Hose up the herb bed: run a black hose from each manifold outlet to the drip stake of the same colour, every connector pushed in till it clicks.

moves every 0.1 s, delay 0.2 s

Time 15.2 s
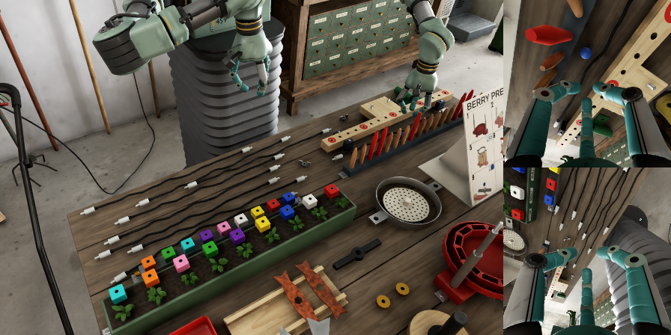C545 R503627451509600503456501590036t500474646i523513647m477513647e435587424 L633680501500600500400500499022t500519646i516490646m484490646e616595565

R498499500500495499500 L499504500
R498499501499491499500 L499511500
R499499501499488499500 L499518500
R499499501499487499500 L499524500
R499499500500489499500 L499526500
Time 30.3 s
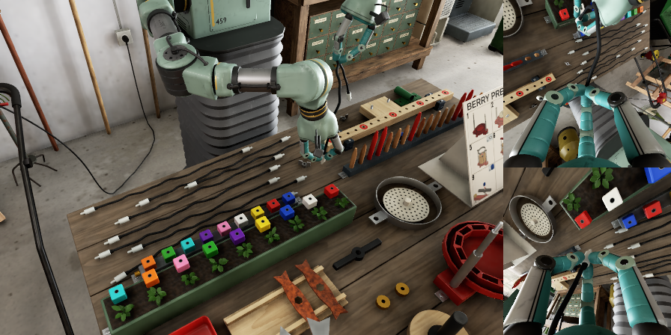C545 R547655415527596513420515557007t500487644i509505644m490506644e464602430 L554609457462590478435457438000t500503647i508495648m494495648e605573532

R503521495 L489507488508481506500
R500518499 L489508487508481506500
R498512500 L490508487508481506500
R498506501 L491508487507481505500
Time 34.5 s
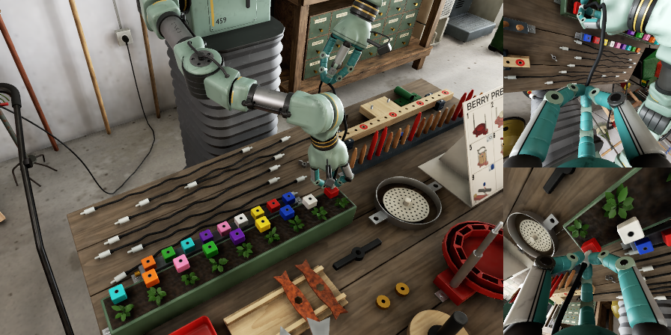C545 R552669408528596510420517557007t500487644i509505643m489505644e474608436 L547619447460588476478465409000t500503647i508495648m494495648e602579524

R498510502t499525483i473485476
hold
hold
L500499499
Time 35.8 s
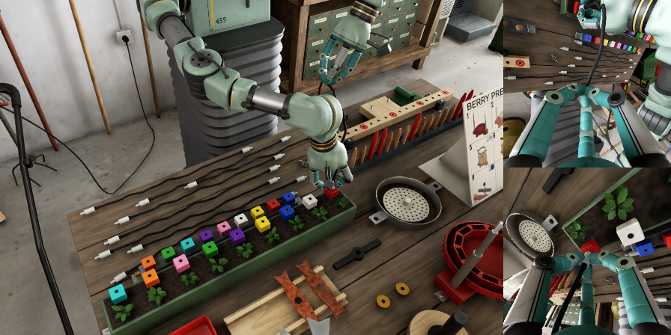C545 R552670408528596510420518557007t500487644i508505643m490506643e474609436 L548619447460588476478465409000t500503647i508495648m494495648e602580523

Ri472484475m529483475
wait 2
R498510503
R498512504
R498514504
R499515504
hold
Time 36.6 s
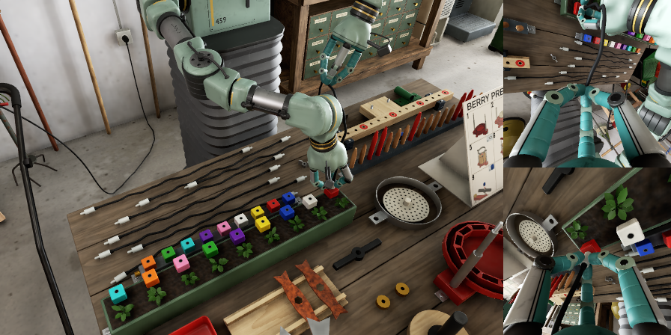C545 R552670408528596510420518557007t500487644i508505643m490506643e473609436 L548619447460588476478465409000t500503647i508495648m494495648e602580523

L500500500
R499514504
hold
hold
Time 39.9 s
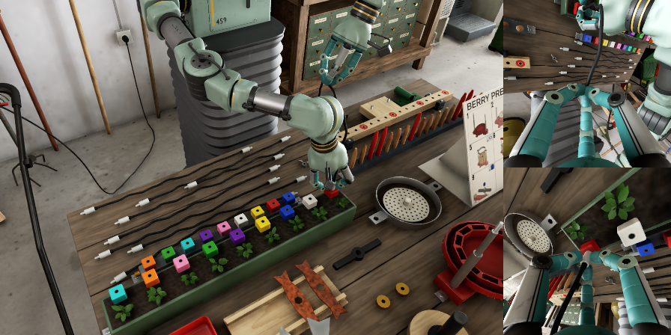C545 R553671408527596510420517557015t500483644i512507643m487507643e474609436 L548619447460588476478465409000t500503647i508495648m494495648e602579524

R498496501t500498501i505503502m496502502
R497490501t500496501i506504502m495503502
R493482499t500493502i508505502m493504502
R487473496501500500500m494503502
R477467492501501501500t500496501i504502501m496503501
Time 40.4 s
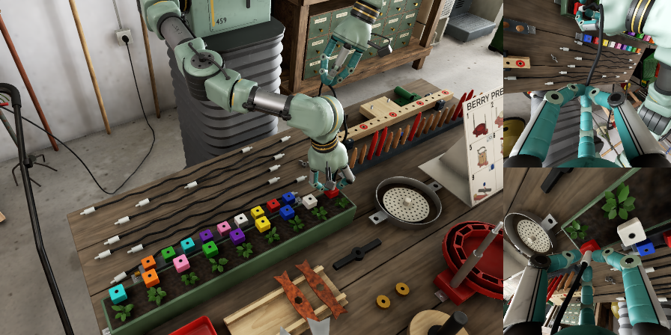C545 R552670408527596510420517557024t500479645i517510645m483510645e473608435 L548619447460588476478465409000t500503647i508495648m494495648e602579523

R467463488502501501500e476484487
R457463486503502502500 L498499500501499501500
R449463485505503502500m499500500 L497498500502496501500
R444466491506504502500i501501500 L496498499504492502500
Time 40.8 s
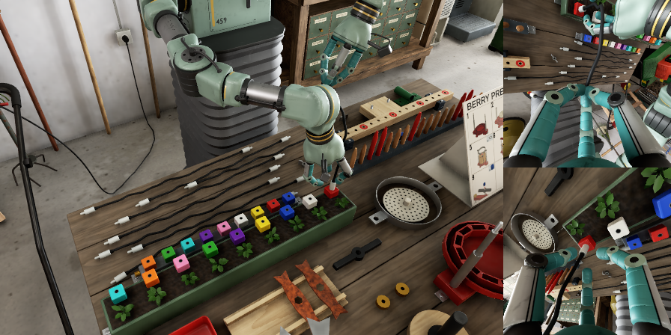C545 R546660406526596511420515558035t500474646i522513646m478513646e465603431 L548619447460588476478465409000t500503647i508495648m494495648e602580523

R441470501507505502500 L494498498506486504500
R439476515507505502500 L493498498508482505500
R439481527507504503500 L493497497510479506500
R439485536506503503500 L493497497510478506500
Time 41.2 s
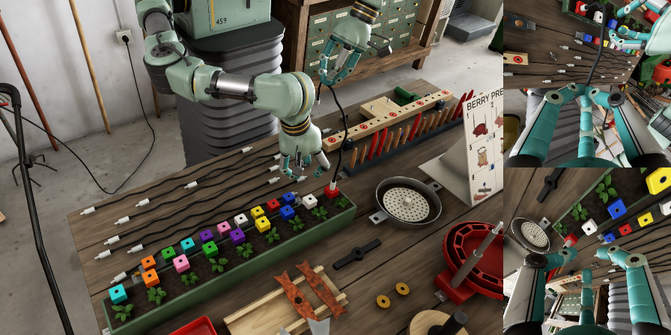C545 R529650403525596516422510562036t500474646i523513646m477513646e448599426 L547619446460588476488469406000t500503647i508495648m494495648e601580522

R439487540506503503500 L493497497510478506500
R442488544506503502500 L492497497510478506500
R448486548506504502500 L492498497510478506500
R458484553507504503500 L493498496510477506500
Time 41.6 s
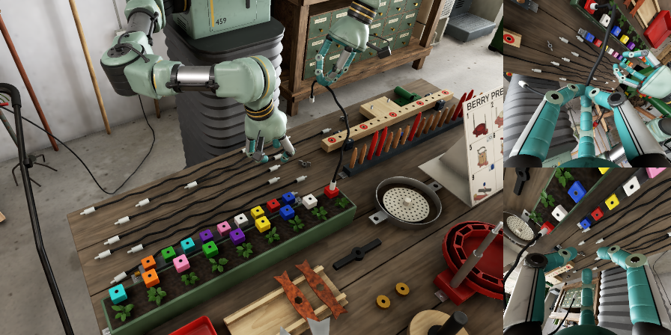C545 R510646413523595520425504566036t500474646i523513646m477513646e427599424 L545619445460588476512479403000t500503647i508495648m495495648e600580521

R468480559507504503500 L493498497510477506500
R476477564507504503500e479504504 L493498497510477506500
R481475567507504503500 L493497497510478506500
R482475568507504503500 L493497497510478506500
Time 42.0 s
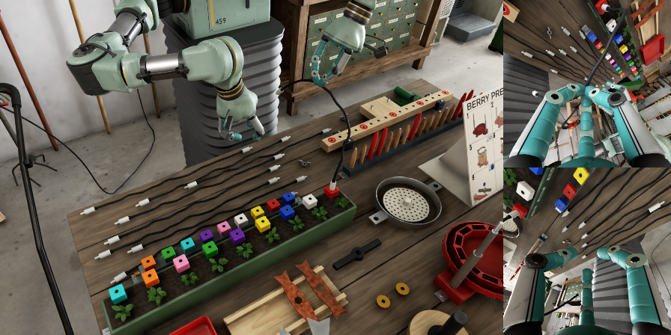C545 R497641429522594526428498569036t500474646i523513646m477513646e414599426 L542618443460588476536491407000t500503647i508495648m495495648e599580519

R482475567508504503500 L494497497510478506500
R483477561507504503500 L494498498509480505500
R486481551506504502500 L495498498507485504500
R490486537 L497498499504490503500
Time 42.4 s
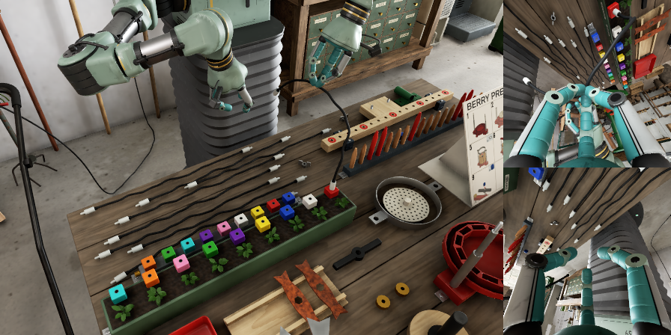C545 R492634447521593530431492572036t500474646i523513646m477513646e412600426 L541618442460588476555503417000t500503647i508495648m495495648e598579517

R495492522
hold
R500498504
hold
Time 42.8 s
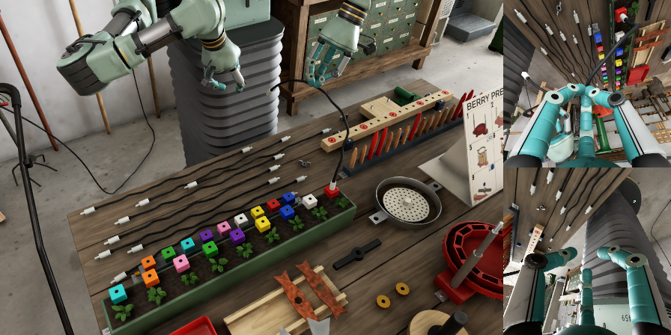C545 R488629461521592534434487574036t500474646i523513646m477513646e412600427 L539618441460588476566510425000t500503647i508495648m495495648e597580516

hold
hold
hold
R502499501 L500498503
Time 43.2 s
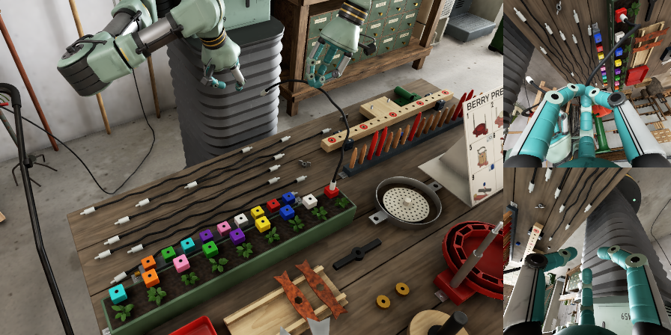C545 R488629461521592535434487574036t500474646i523513646m477513646e412600427 L539618441459588476566510426000t500503647i508495648m495495648e597580516

hold
hold
L500499503
hold
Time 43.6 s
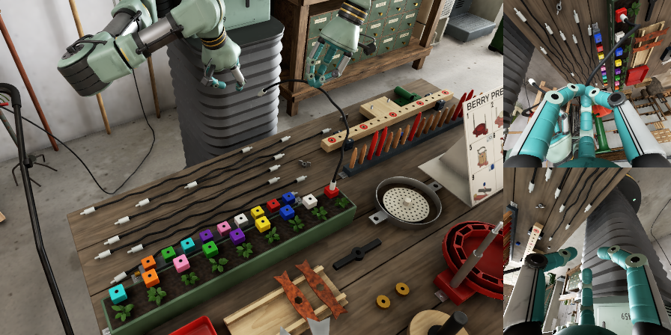C545 R488629461521591535434487574036t500474646i523513646m477513646e412600426 L539617441459588476566510426000t500503647i508495648m495495648e597580516

hold
hold
hold
hold
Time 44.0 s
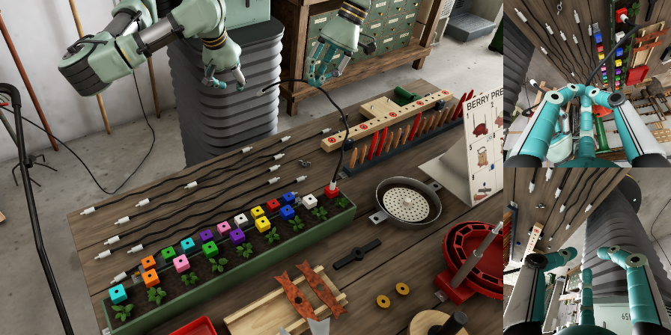C545 R488629461521592535434487574036t500474646i523513646m477513646e412600426 L539618442459588476566510426000t500503647i508495648m495495648e597580516

R503498503500503503500
R507498504500507505500
R513497505499512509500
R517497506499516511500
R520497507498519513500
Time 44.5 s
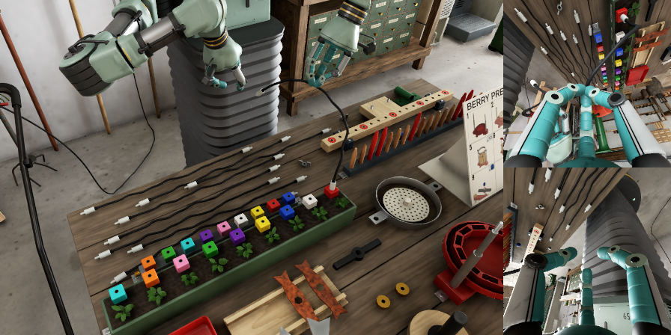C545 R489629462519592534437485576036t500474646i523513646m477513646e415600426 L539618442460588476566510426000t500503647i508495648m495495648e597580516

R521497507499521514500
R522497507498521515500
R522497507498521515500
R522497507498521515500
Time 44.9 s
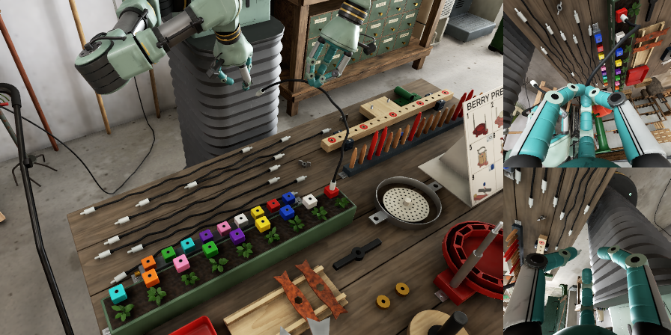C545 R495629463513595530456478587036t500474646i523513646m477513646e427597424 L539618442459588476566510426000t500503647i508495648m495495648e597580516

R521497507498521515500
R521497507499521515500
R521497507499521514500
R520501507499519513500
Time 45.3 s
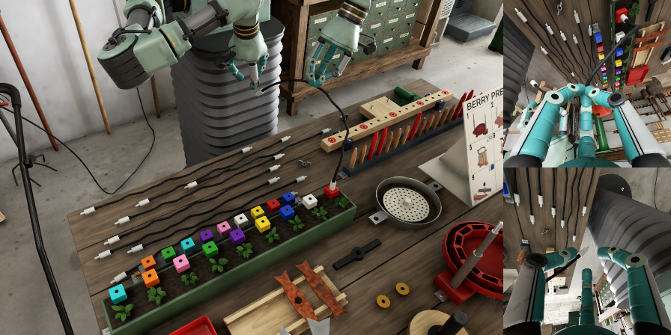C545 R502628465503596526480475595036t500474646i523513646m477513646e440593425 L540618442459588476566510426000t500503647i508495648m495495648e597580516

R517506507498517511500
R512512507499511508500
R507514506499507504500
R503512504500503502500
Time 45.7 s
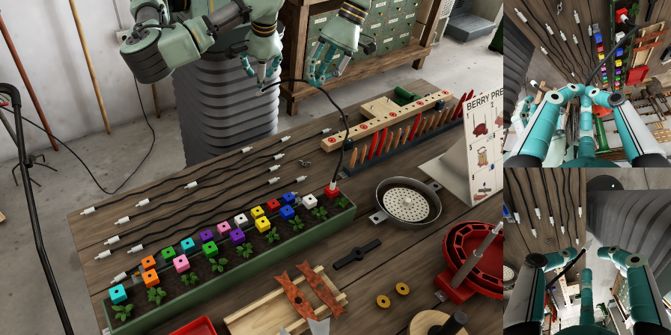C545 R508629467494597525504475597036t500474646i523513646m477513646e450592426 L540618442459588476566510426000t500503647i508495648m495495648e597580516

hold
hold
hold
hold
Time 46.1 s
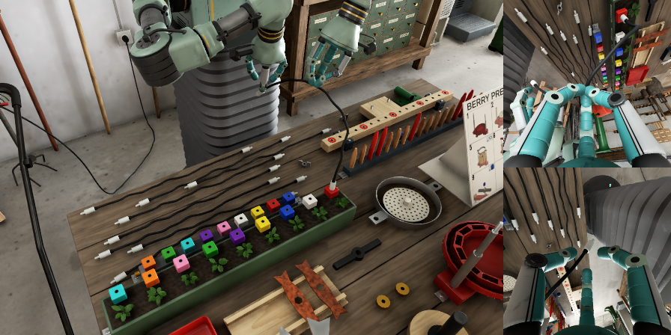C545 R509633468493596525509475597036t500474646i523513646m477513646e451594426 L540618442459588476566510426000t500503647i508495648m495495648e597580516

hold
hold
hold
R498499500
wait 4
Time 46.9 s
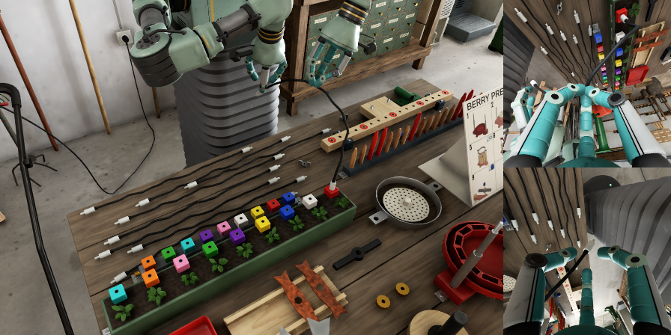C545 R509633467493596525509475597036t500474646i523513646m477513646e451594426 L540618442459588476566510426000t500503647i508495648m495495648e597580516

R499504503
R499509504499499500500
R498518506499499501500
R497522507
R497522507
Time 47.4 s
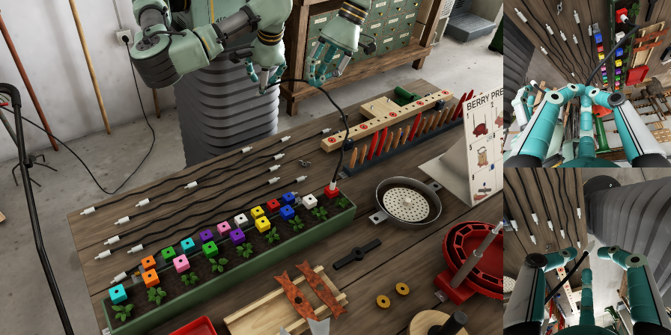C545 R509635468493597525508476597036t500474646i523513646m477513646e451596426 L540618442459588476566510426000t500503647i508495648m495495648e597580516

R497517506
hold
hold
R499500501
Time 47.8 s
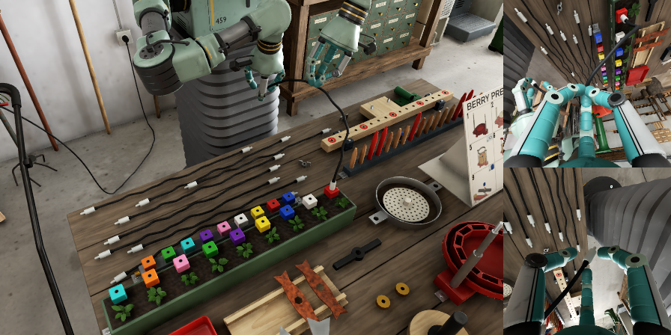C545 R508641470492597524508476597036t500474646i523513646m477513646e451600426 L540618442459588476566510426000t500503647i508495648m495495648e597580516

Rt500504500i497498500m503498500
Rt500511500i490494500m510495500
Rm510495500
Rt500507497i491495496m509495496
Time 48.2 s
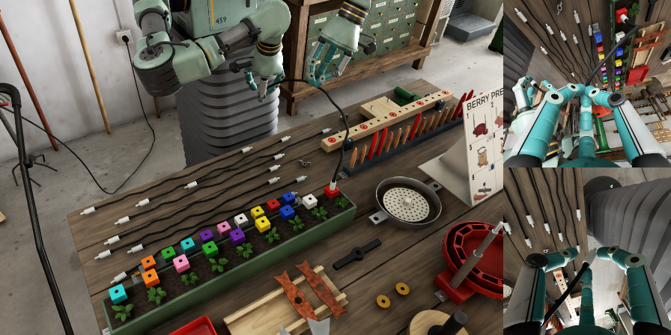C545 R508642470492597524508476597033t500476646i521513646m479512646e451601427 L540618442459588476566510426000t500503647i508495648m495495648e597580516

Rt500502500i498499500m502499500
Rt500507497i492495496m508495496
Rt500517492i479488487m521488487
Rt500526483i469482474m531482474
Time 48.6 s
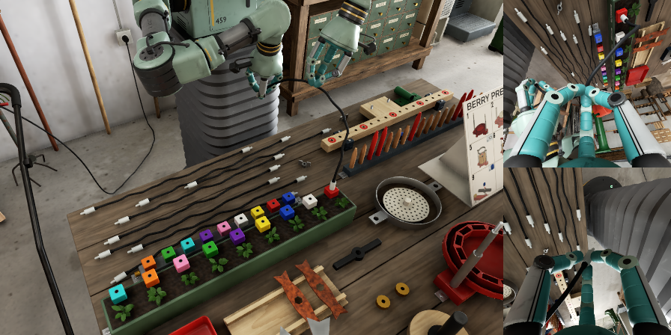C545 R508642470492597524508476597014t500485646i513508645m487508645e451601427 L540618442459588476566510426000t500503647i508495648m495495648e597580516

Rt500525483i470483474m531482474
Rt500525483i470483473m530482473
hold
Rm530481473
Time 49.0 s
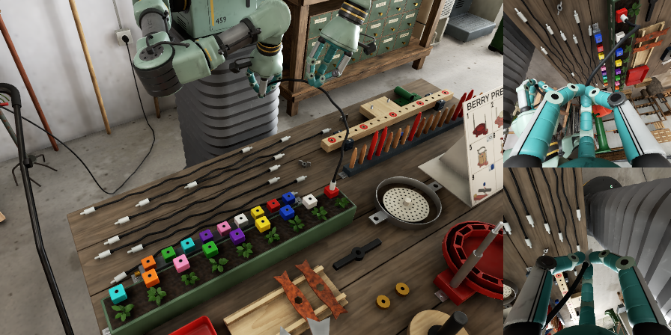C545 R508642470492597524508476597008t500488644i510506644m490507644e451601427 L540618442459588476566510426000t500503647i508495648m495495648e597580516

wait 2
Lt500477484i470518474m528518474
Lt500496493i487508488m511508488
Lt500517499i509496497m489495497
Lt500524500i516491499m481490500
Lt500526502i518488501m480489502
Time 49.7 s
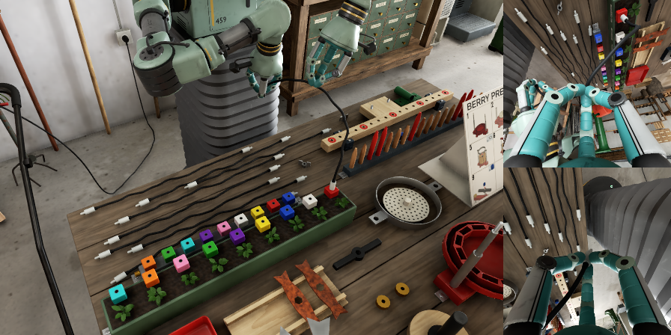C545 R508642470492597524508476597008t500488644i510506644m490506644e451600427 L540618442459588476566510426000t500505645i509495647m495496646e597580516

Lt500513501i512493502m487493502
Lt500503501i504497501m495498501
hold
hold
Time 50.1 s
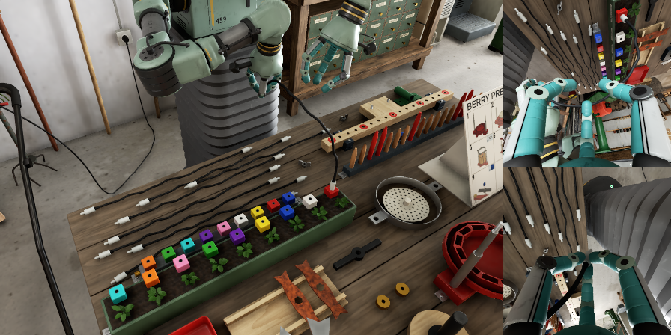C545 R508642470492597524508476597007t500488644i510506644m490506644e451601427 L540618442459588476566510426042t500530646i525485646m476486646e597580516

hold
hold
hold
hold
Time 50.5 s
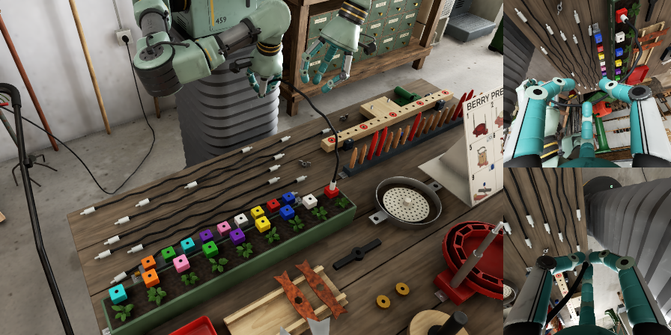C545 R508642470492597524508476597007t500488644i510506644m490506644e451601427 L540618442459588476566510426042t500529647i525485647m475486647e597580516

hold
R499501497498501499500 L500496501
R498504491497502498500 L502492503
R497511479493504496500 L505484505
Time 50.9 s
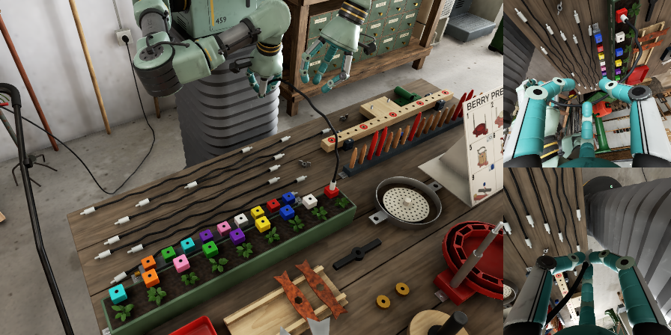C545 R508642470492597524508476597007t500488644i510506644m490506644e451601427 L540618442459588476566510426042t500529647i525485647m475486647e597580516

R496518466490506494500 L509476508
R495524456487507493500 L517472512
R494527450486508492500 L527473518
R493528447485509491500 L540477524
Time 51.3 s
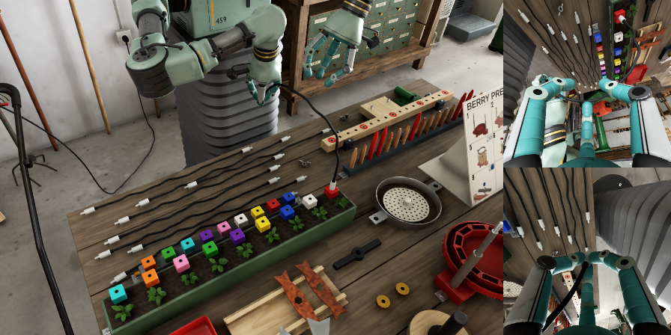C545 R508646463497598518511483598007t500488644i510506644m490506644e447601426 L542613443459588476566510426042t500529647i525485647m475486647e598578518

R494528447485509491500 L551482531
R494528447484510491500 L555487535500501500500
R494528447484509491500 L553491536500504499500
R495528447484509491500 L543495532499509498500
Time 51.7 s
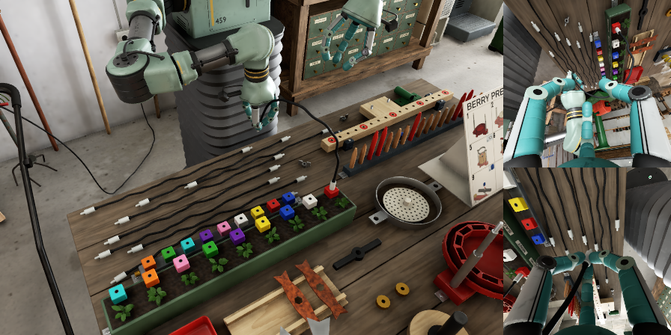C545 R506656443508600500521498598007t500488644i510506644m490506644e434605425 L556606451459588476566510426042t500529647i525485647m475486647e604574529

R495528447485509491500 L529498526498515496500
R500525449487508493500 L516501520497520495500
R508521451490506494500i469483473m529480474 L508504516497523494500
R518515455 L505505515497525494500
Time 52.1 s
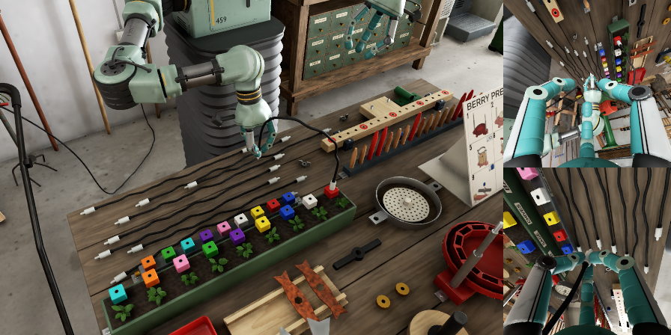C545 R505665426516597484530511595007t500488644i510506644m490506644e426610426 L568605461459589479557507418042t500529647i525485647m475486647e608573539

R526512458496502498500 L505505515497525494500
R527512465 L505505515496526494500
R522516474 L505504516496526494500
R514519484 L504504516496526494500
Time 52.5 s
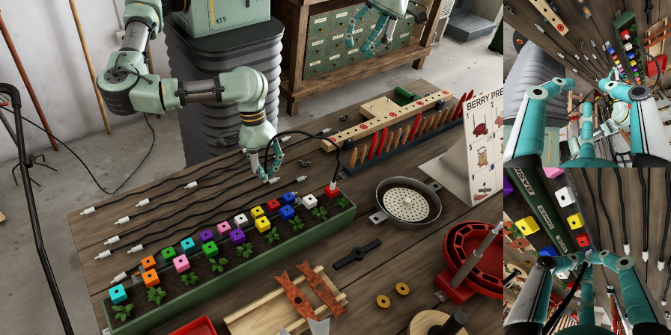C545 R512670412519596478534515593007t500488644i510506644m490506644e430613426 L570607465460591487533501406042t500529647i525485647m475486647e608572540

R506520493 L503504516496525494500
R501516498 L503504516496525494500
R500511500 L503504516496525494500
R500506501 L504505516496525494500
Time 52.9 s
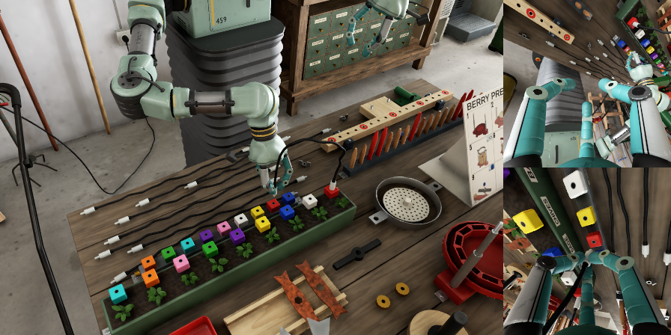C545 R516676408519596477534515593007t500488644i510506644m490506644e434617427 L571609470463593493506495400042t500529647i525485647m475486647e608570541

L504505515497525494500
L504505515497525493500
L503504515496526494500
L503504516496526494500
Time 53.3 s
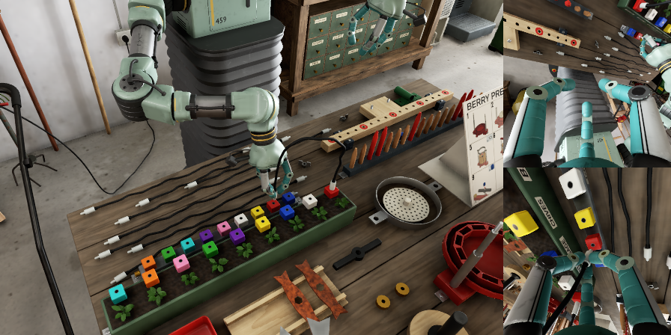C545 R516678408519596477534515593007t500488644i510506644m490506644e434618428 L573611475469595499478492403042t500529647i525485647m475486647e608569543

L504505516496525494500
L504505516496525494500
L504505516496525494500
L504505516496525494500
